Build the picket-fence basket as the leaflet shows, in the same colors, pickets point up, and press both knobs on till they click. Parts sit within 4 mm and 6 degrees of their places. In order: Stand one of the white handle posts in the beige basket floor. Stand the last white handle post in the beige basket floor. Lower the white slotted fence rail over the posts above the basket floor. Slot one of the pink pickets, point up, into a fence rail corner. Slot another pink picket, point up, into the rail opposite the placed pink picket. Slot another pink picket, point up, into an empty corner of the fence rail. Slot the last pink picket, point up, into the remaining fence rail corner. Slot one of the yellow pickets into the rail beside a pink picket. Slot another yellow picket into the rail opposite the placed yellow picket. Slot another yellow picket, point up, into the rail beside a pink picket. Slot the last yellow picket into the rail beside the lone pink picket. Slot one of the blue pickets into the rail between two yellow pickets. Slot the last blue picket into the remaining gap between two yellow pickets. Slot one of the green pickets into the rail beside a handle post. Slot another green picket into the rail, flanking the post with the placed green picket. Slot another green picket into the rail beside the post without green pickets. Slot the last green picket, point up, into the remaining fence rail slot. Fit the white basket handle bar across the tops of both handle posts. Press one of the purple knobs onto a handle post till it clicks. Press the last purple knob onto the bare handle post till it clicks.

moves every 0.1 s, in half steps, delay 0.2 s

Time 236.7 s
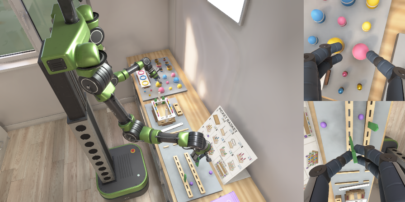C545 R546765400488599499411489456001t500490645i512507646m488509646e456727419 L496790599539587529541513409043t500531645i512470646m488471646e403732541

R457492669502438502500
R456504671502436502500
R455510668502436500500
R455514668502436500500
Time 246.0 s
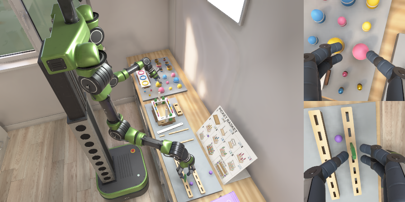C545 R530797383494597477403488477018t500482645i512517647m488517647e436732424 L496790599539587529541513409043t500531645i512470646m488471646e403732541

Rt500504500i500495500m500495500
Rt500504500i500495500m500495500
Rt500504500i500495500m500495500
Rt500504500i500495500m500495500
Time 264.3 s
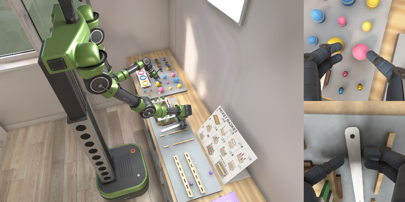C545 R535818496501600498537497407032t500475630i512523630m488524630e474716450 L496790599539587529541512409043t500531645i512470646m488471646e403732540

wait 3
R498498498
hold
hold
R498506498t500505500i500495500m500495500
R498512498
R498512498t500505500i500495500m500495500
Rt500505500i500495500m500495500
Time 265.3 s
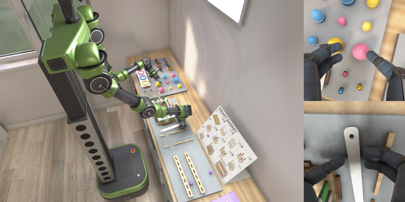C545 R535819496501600498537497407028t500477630i512522631m488522631e474716450 L496790599539587529541512409043t500531645i512470646m488471646e403732540

R498500500t500505500i500495500m500495500
Rt500505500i500495500m500495500
Rt500500499i500499500m500495500
Rt500504498i500497499m500498499
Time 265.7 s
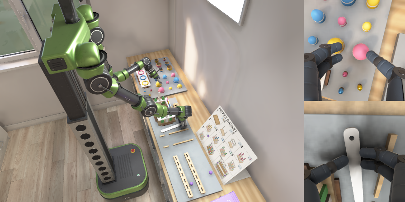C545 R535820496501600498537497407016t500483630i512516631m488516631e476715451 L496790599539587529541512409043t500531645i512470646m488471646e403732540

Rm500498498
Rm500498498
Rt500503499i500497499
hold
Rt500502499m500497499
Rt500503499i500496498
hold
Rt500504498m500496498
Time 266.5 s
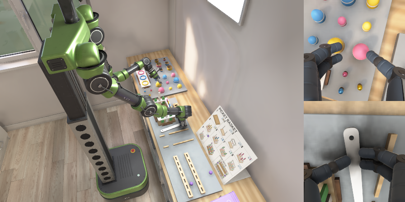C545 R535820496501600498537498407012t500486628i512515631m488515630e476715451 L496790599539587529541512409043t500531645i512470646m488471646e403732540

hold
Rt500505498i500495498m500495498
R496488497
R496464497t500506497i500494497m500494497
R498432498
R498402498t500508496i500493497m500493497
R498376498
R498356498t500509495
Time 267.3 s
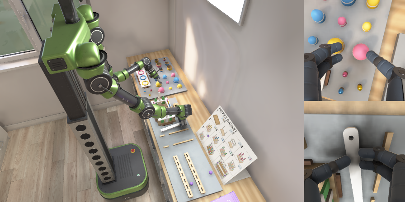C545 R535814496501600498537498407012t500485629i512515630m488515630e468720448 L496790599539587529541512409043t500531645i512470646m488471646e403732540

R498340498
R498332498500500500500t500511493i500492496m500492496
R498336498503502496500
R498348498510504492500
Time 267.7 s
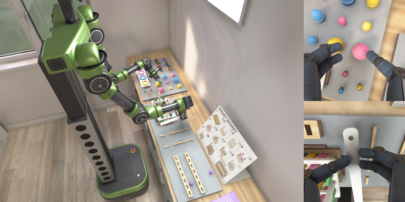C545 R534793496501600498537498407012t500485629i512515631m488515630e463723445 L496790599539587529541512409043t500531645i512470646m488471646e403732540

R496374497526510483500t500512492i500491495m500491495
R491408496545520471500
R485438495561528462500
R478454497570536457500
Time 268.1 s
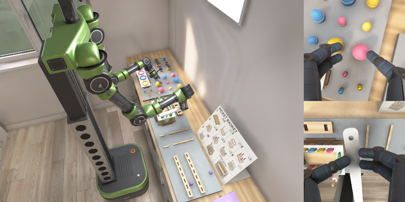C545 R535768496506600503535501406012t500485629i512515631m488515630e459725443 L496790599539587529541512409043t500531645i512470646m488471646e403732541

R473460501573540462500
R468464506570542468500
R465472509566544477500
R461480512559544484500
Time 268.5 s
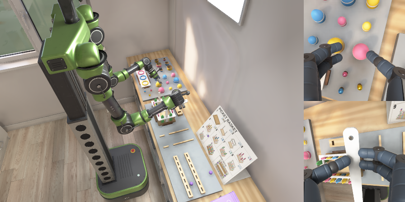C545 R532758497531588535521530407012t500485629i512515630m488515630e439732433 L496790599539587529541512409043t500531645i512470646m488471646e403732540

R459488512553546491500
R459492512548546496500t500513492i500490496m500490495
R459494512543544501500
R458494514538542504500
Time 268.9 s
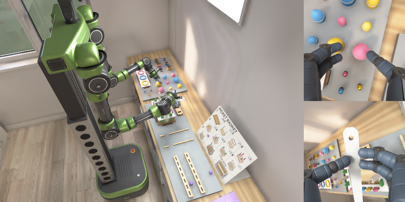C545 R526753499551568553504559420012t500485629i512515630m488515630e418732425 L496790599539587529541512409043t500531645i512470646m488471646e403732541

R458494514533540509500
R460496514528540512500
R460498514521538517500
R460502514515538524500
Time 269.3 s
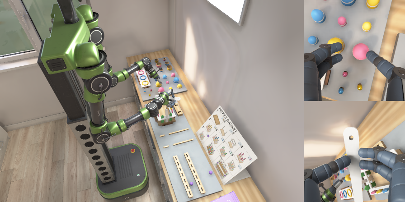C545 R519752502564556552482577439012t500486629i512515631m488515631e407730415 L496790599539587529541512409043t500531645i512470646m488471646e403732541

R460500516513536527500
R460502516510536533500
R460504516504534538500
R457508518499534545500
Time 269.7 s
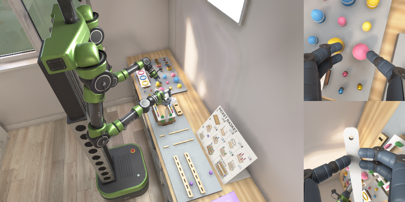C545 R514752504567559545463579452012t500486629i512515631m488515631e408729411 L496790599539587529541512409043t500531645i512470646m488471646e404732541

R457512518494532550500
R459516518491530555500
R464522517486528558500
R468528516481526563500
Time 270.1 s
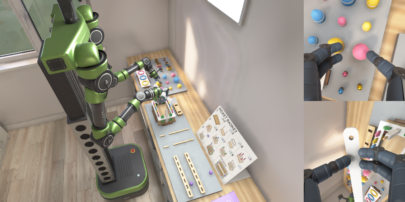C545 R507753507559574533436568463012t500486629i512515631m488515631e414731411 L496790599539587529541512409043t500531645i512470646m488471646e403732541

R475538513473524570500
R486546509468522577500
R492548507469518571500
R497548504474512554500
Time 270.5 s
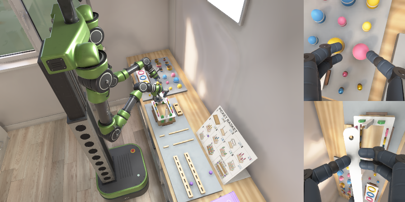C545 R501760510528595515410531470012t500486629i512515631m488515631e426733428 L496790599539587529541512409043t500531645i512470646m488471646e403732541

R498538500485506532500
R499524496493502515500
R497508495
hold
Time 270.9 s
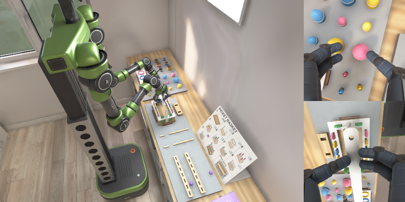C545 R500767511500600501403500474012t500486629i512515631m488515631e433732438 L496790599539588529541512409043t500531645i512470646m488471646e403732541

hold
hold
hold
hold
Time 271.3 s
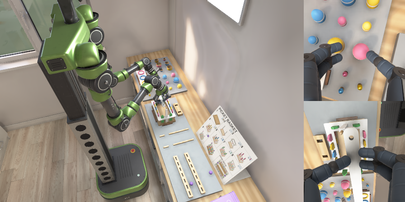C545 R499768510498600500403498474012t500486629i512515631m488515631e433732439 L496790599539587529541512409043t500531645i512470646m488471646e403732541

hold
R500500498
hold
hold
hold
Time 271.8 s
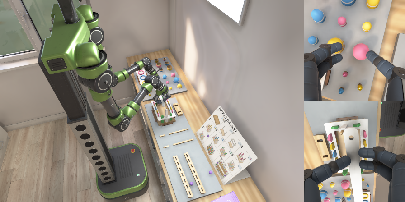C545 R500769511498600500403498474012t500486629i512515631m488515631e433732439 L496790599539587529541512409043t500531645i512470646m488471646e403732541

R516508499
R532516503502500502500
R532518503
R518516502
R504514499
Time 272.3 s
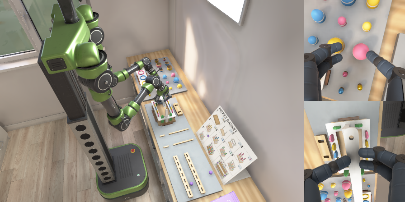C545 R503770511497600500403497474012t500486629i512515631m488515631e435731440 L496790599539587529541512409043t500531645i512470646m488471646e403732541

R498512498
R496510497
R498508498
R498508498
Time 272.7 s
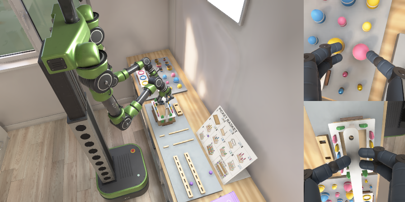C545 R504773511497600500403497474012t500486629i512515631m488515631e435731440 L496790599539587529541512409043t500531645i512470646m488471646e403732541

R498508498
hold
hold
hold
